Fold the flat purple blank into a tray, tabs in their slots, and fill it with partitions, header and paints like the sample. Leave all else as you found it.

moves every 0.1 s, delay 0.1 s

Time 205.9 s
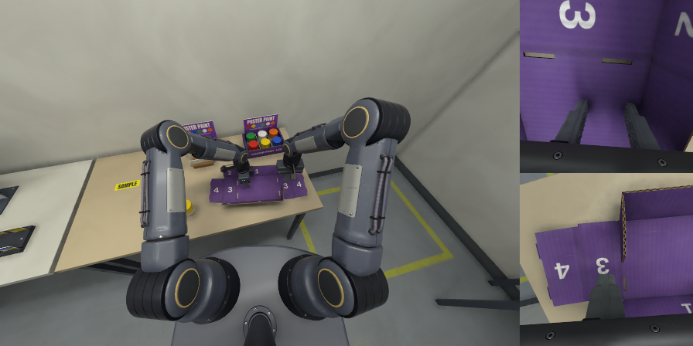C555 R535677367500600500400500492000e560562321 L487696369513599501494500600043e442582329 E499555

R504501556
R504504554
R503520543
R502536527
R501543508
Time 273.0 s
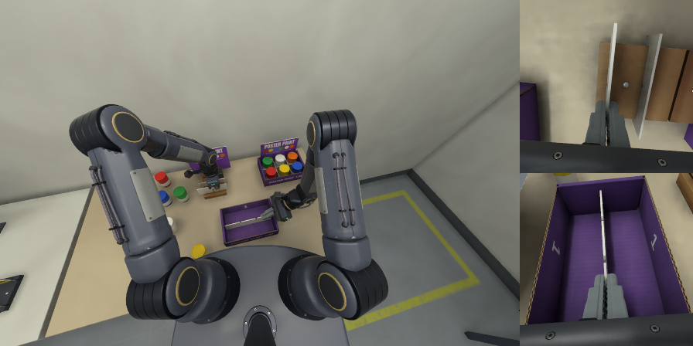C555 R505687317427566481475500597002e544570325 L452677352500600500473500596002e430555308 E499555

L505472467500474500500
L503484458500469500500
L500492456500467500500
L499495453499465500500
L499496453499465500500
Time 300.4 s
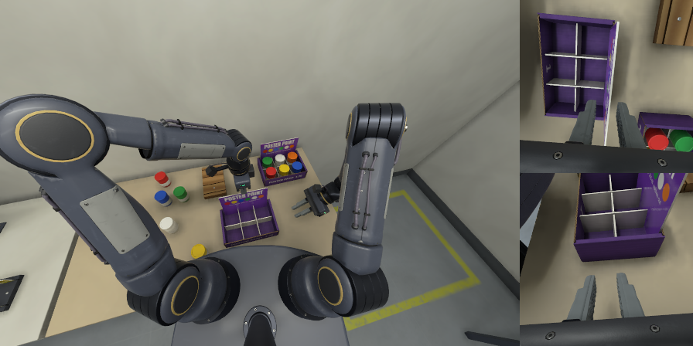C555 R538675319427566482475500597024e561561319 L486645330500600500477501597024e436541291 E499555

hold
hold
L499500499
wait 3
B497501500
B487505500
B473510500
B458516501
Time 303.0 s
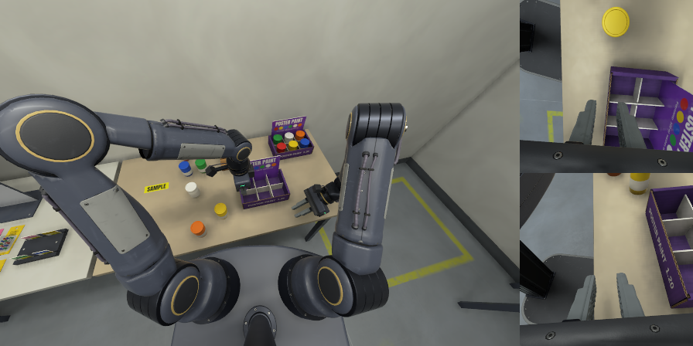C555 R538675319427566482475500597024e561561319 L486645330500600500477501597024e436541291 E499555

L482506516501491498540
L471511527502486497540
L463514535502482496540
L458516539503480495540
L456516541503479495530
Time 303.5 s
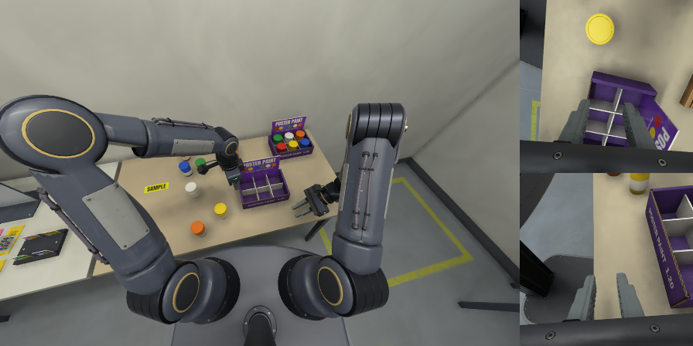C555 R538675319427566482475500597024e561561319 L473650342505600502456500590053e430544294 E499555

L457516541503479496500
L457516540503478496500
L456516542504478496500
L455516542505478497500
L456516542505479498500
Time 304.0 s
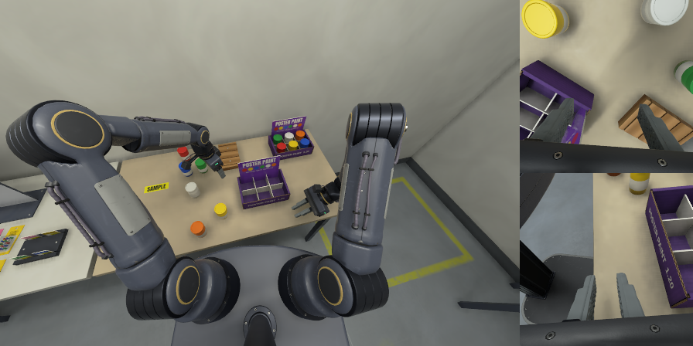C555 R538675318427566482475500597024e561561319 L451658364510599511426500567076e423552301 E499555

L457515541505479498500
L457515541505479497500
L460514538505481497500
L467512531504484498500
L476508522503488499500
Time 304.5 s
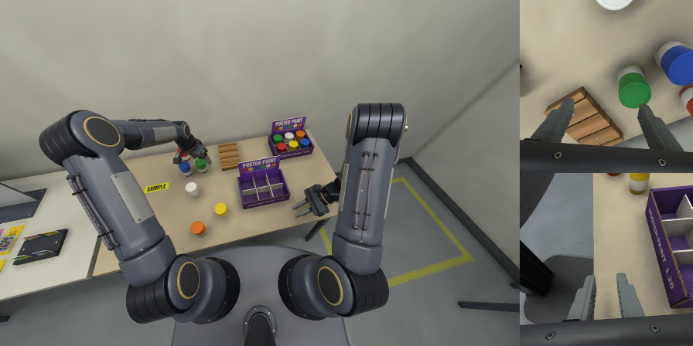C555 R539675318427566482475500597024e561561319 L429667385509597522407500536076e418564310 E499555

L488503511502494500500
L497500503
hold
hold
hold
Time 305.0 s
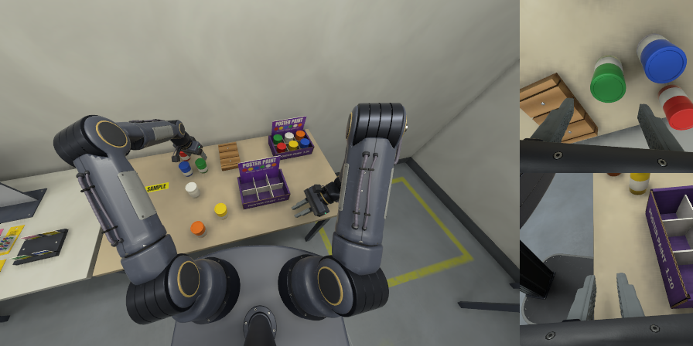C555 R538675318427566482475500597024e561561319 L424669390507597525404500528076e418566311 E499555

hold
hold
L501498499
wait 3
L500512500
L499524500
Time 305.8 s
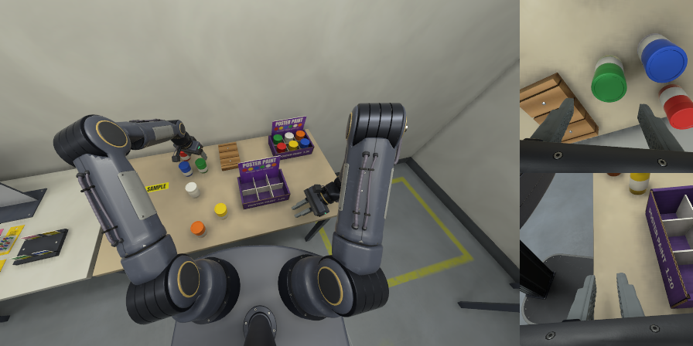C555 R538675318427566482475500597024e561561319 L425668390507597525404500528076e418566312 E499555

L499532501
L499528501501499500500
L499518500
hold
hold
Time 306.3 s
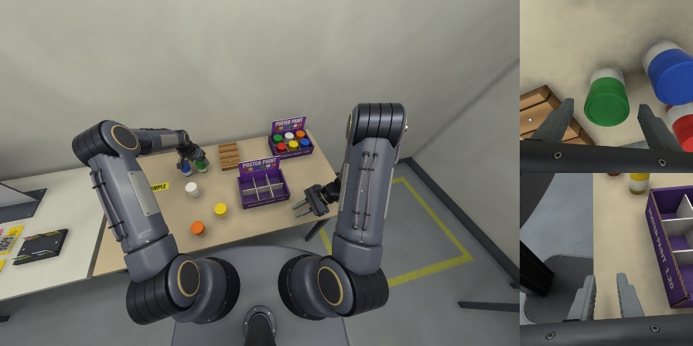C555 R539675318427566482475500597024e561561319 L424681390507597525404500528076e417573316 E499555

L501498499500500500460
L501499499500500500460
L501499499500500500460
L500499499500500500460
L500499499500500500460
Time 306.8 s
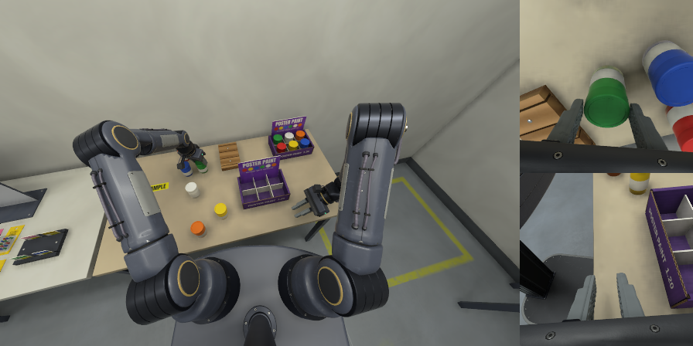C555 R538675318427566482475500597024e561561319 L424681390507597525404500528051e417573316 E499555

L500499499500500500490
L500499499500500500490
L500499499500500500490
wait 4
L501485499
L504472496
L520467486501496500500
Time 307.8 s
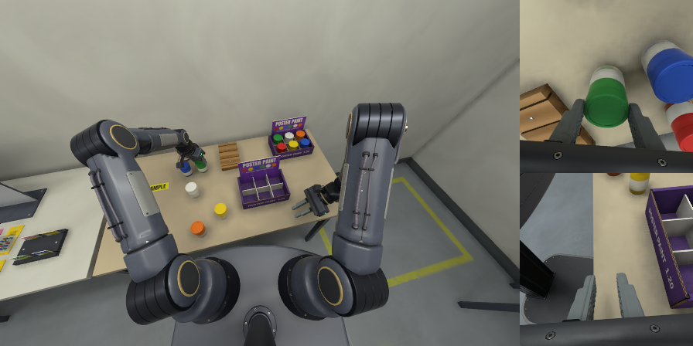C555 R539675318427566482475500597024e562561319 L425674389507597525404500527051e418569314 E499555

L537472473500491500500
L550477465500487500500
L553483462500486500500
L555486461500486500500
L555486460499487500500
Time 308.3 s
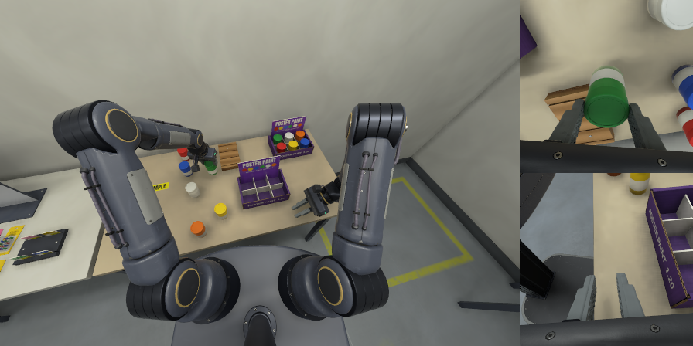C555 R538675318427566482475500597024e561561319 L448665374502596527400500507051e436551306 E499555

L555486461499486500500
L554487464500486500500
L559487473500486500500
L560487484500488499500
L551490496500491499500
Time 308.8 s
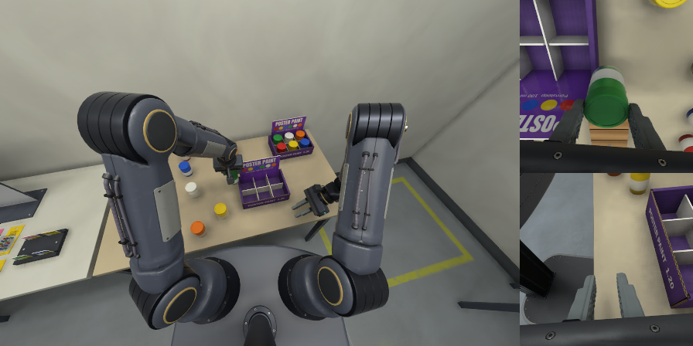C555 R538675318427566482475500597024e561561319 L477659359495597526401500483051e461543296 E499555

L538493503500493500500
L520496504
L507498502
hold
hold
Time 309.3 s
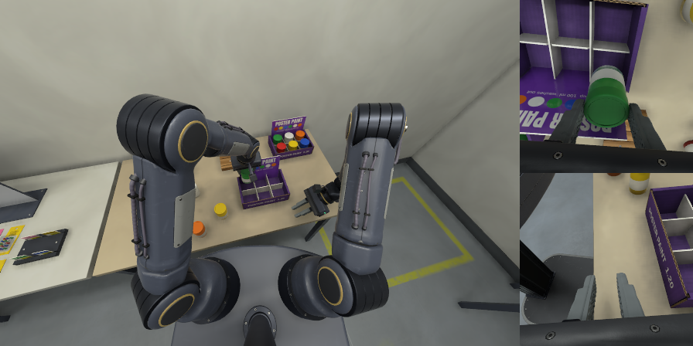C555 R538675318427566482475500597024e561561319 L487657360494597525403500477051e469544295 E499555

hold
hold
L498499499
hold
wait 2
L499511499
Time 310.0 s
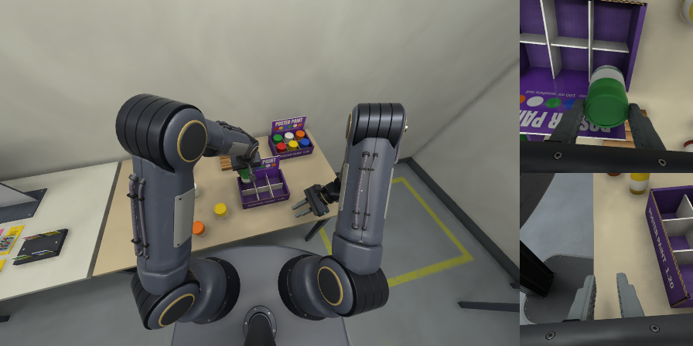C555 R538675318427566482475500597024e561561319 L487657360494597525403500477051e469544295 E499555

L499523499
L499535499
L499537500
L499534499
L499527499
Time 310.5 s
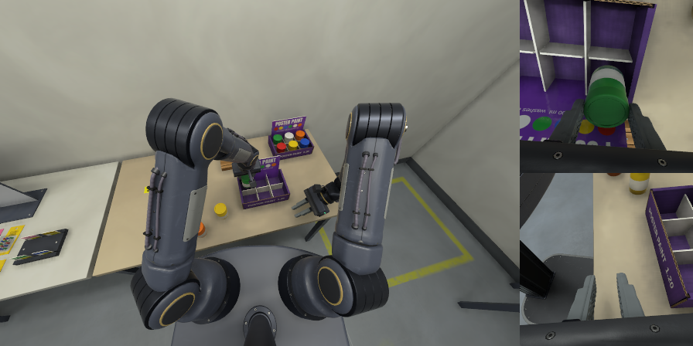C555 R538675318427566482475500597024e561561319 L487672360494597525403500477051e475552304 E499555

L499519499
L499514499
L500507499
hold
L499500499500501499500
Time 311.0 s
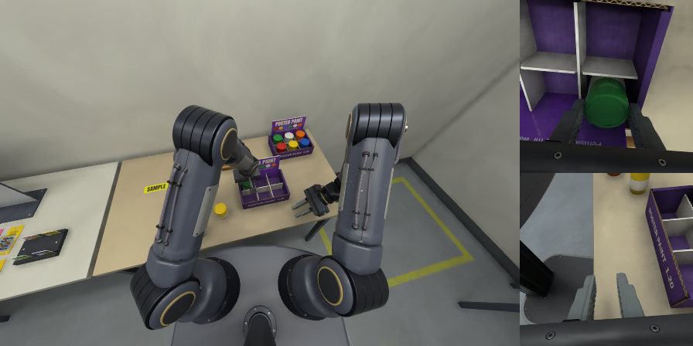C555 R538675318427566482475500597024e561561319 L487680360494597525403500477051e478556307 E499555

L499500499
hold
L500500499500500500510
L500500499500500500508
hold
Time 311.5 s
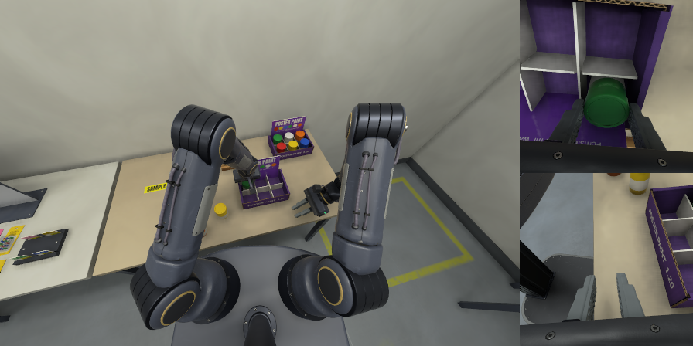C555 R538675318427566482475500597024e561561319 L487680360494597525402500478051e478556307 E499555

hold
L499498499
L499487499
L496476498500500500517
L480474493
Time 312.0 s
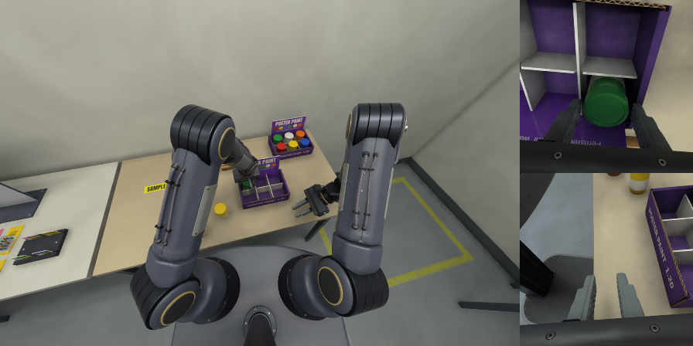C555 R538675318427566482475500597024e561561319 L486677360495597525402500478059e475553305 E499555

L460480488
L445488485500499500500
L441494486
L439497492
L437498499
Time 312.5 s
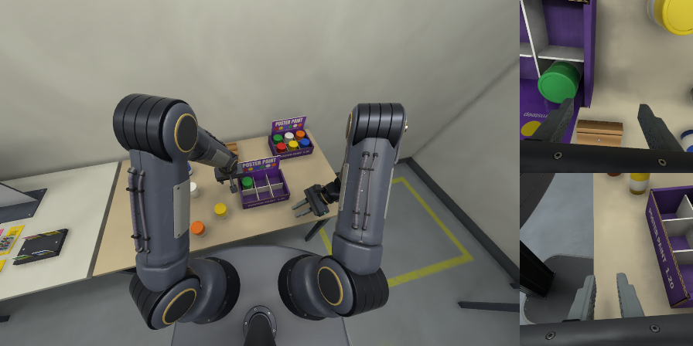C555 R538675318427566482475500597024e561561319 L464670355495597525403501477076e456545301 E499555

L437498501
L437498499
L438497495e450502491
L440497493501499500500e453503488
L451497494e463503489
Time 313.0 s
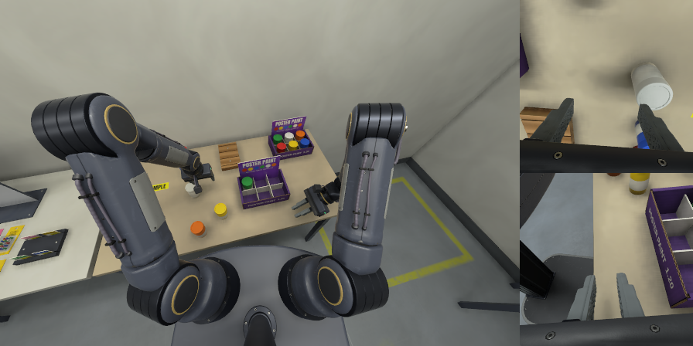C555 R538675318427566482475500597024e561561319 L432669354495597525403501477076e431546297 E499555

L465498496e475503492
L482499498e488503496
Le497502499
hold
hold
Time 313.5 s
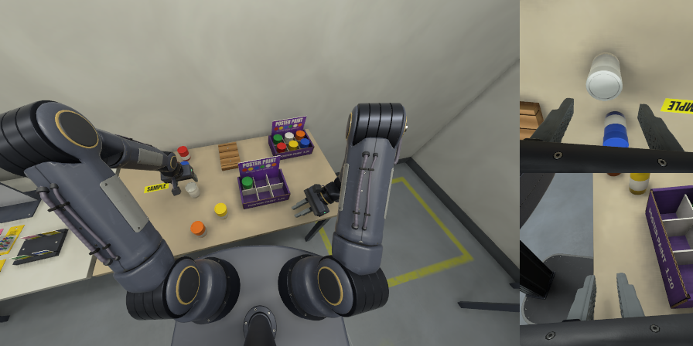C555 R538675318427566482475500597024e561561319 L419669353495596526403501477076e425546294 E499555

hold
hold
hold
L501499499
hold
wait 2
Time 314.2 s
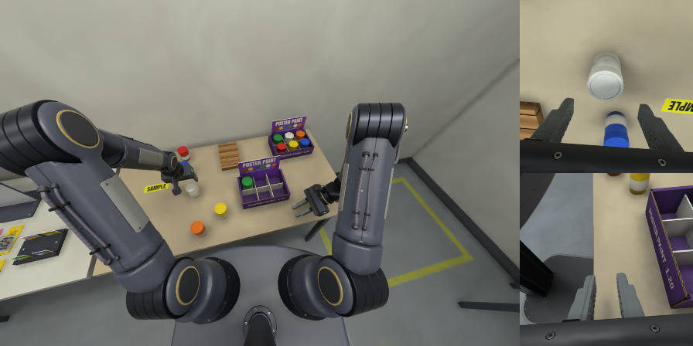C555 R538675318427566482475500597024e561561319 L420668353494596526403501477076e425546294 E499555

L501512498
L502524498499500501500
L502530498
L503526500
L502516499
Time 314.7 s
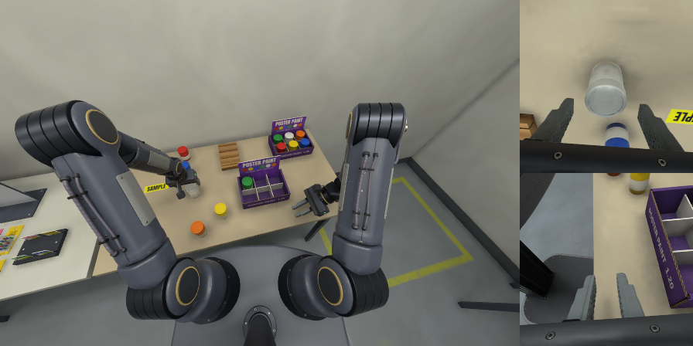C555 R538675318427566482475500597024e561561319 L420679352494597525403500476076e427552303 E499555

L501506499
hold
L500499499500499500460
L500499499500499500460
L500499499500500500460
hold
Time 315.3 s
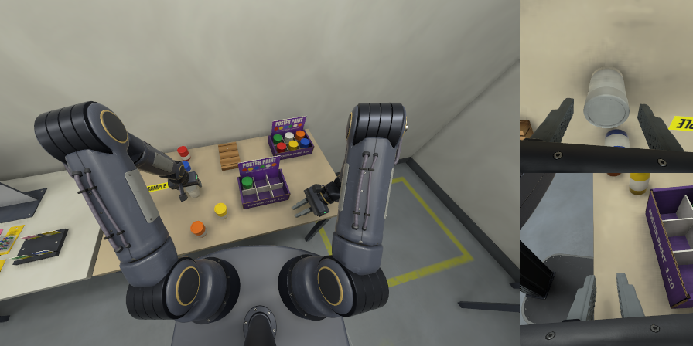C555 R538675318427566482475500597024e561561319 L420681352493597525403500476076e428553305 E499555

hold
L500499499500500500460
L500499499500500500460
L501499499500500500490
L501499499500500500490
L500499499500500500490
hold
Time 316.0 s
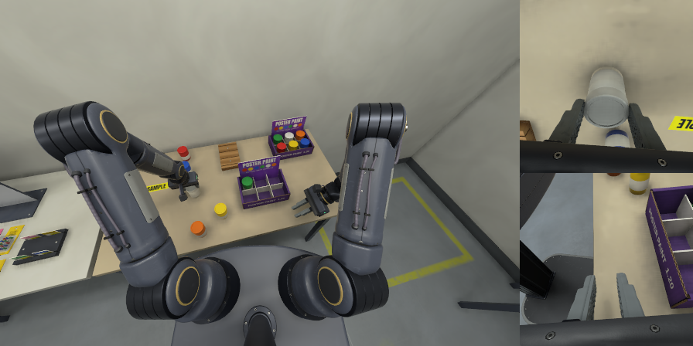C555 R538675318427566482475500597024e561561319 L421681352494597525403500476051e427553305 E499555

hold
hold
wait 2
L501486500
L505473500
L524468503
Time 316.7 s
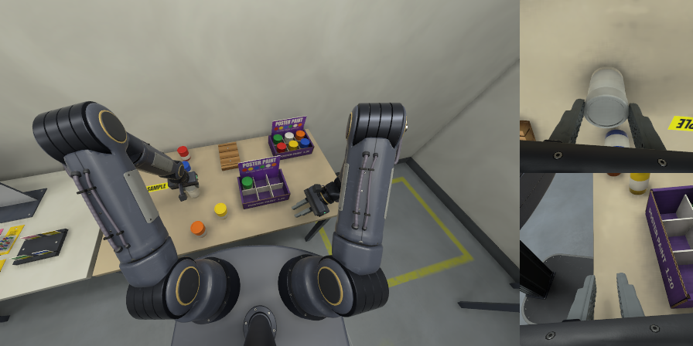C555 R539675318427566482475500597024e561561319 L421677352493597525403500476051e428550301 E499555

L543474505
L559479508
L563483507
L564482504
L562478502e533491491
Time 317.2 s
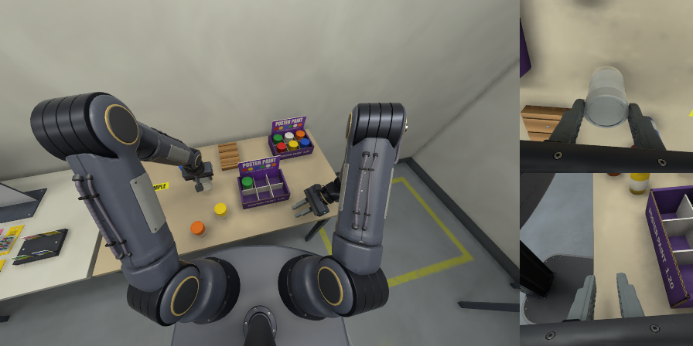C555 R538675318427566482475500597024e561561319 L445666356493597524403499476051e447543297 E499555

L562476501501501500500
L562477502
L562485506
L564494510
L565500513
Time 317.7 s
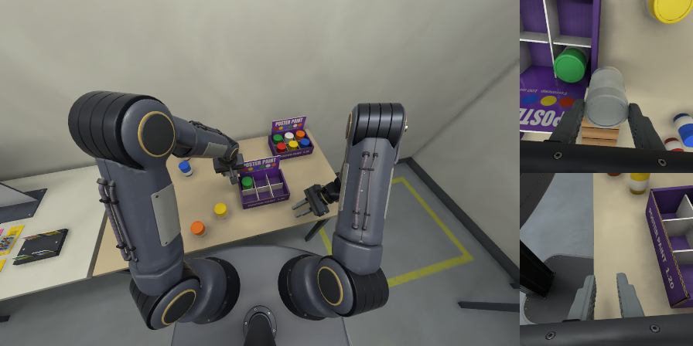C555 R538675319427566482475500597024e561561319 L478657358493597525403499477051e464543295 E499555

L560501513
L550501511500501499500
L536501508
L518500504
hold
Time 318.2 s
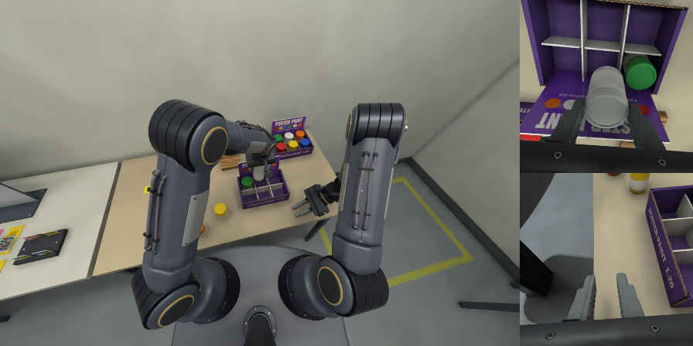C555 R538675318427566482475500597024e561561319 L504658364494597525403499477051e477549299 E499555

hold
hold
hold
hold
L498498499
L497498500
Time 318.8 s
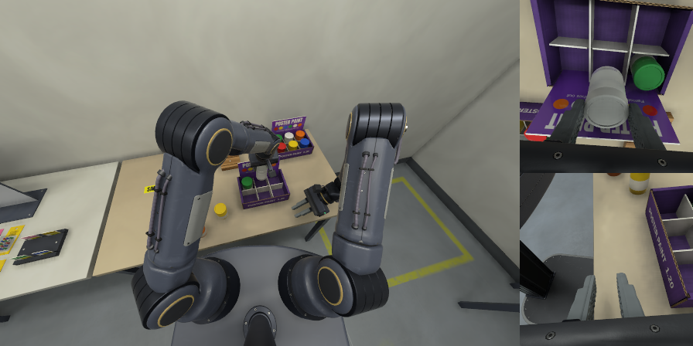C555 R538675318427566482475500597024e561561319 L504658364494597525403500477051e477549299 E499555

hold
L499499499
hold
L500501499
L499510499
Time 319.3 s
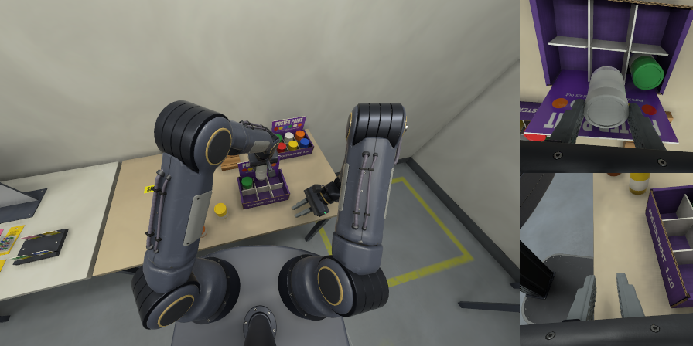C555 R538675318427566482475500597024e561561319 L504658364494597525403500477051e477549299 E499555

L499522499
L499533498
L500537498501500500500
L500534498
L500526498
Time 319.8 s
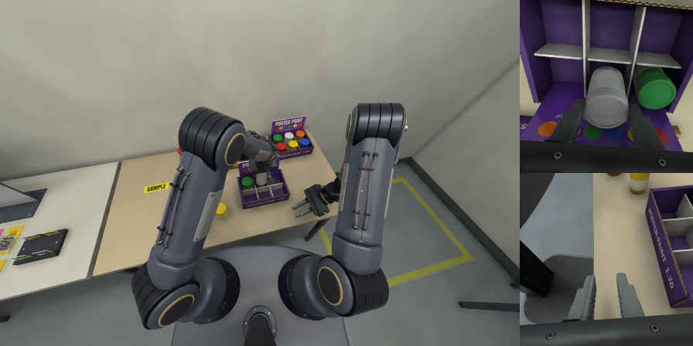C555 R538675318427566482475500597024e561561319 L504674364494597525403500477051e484557304 E499555

L499519498
L499515499
L499508499
hold
hold
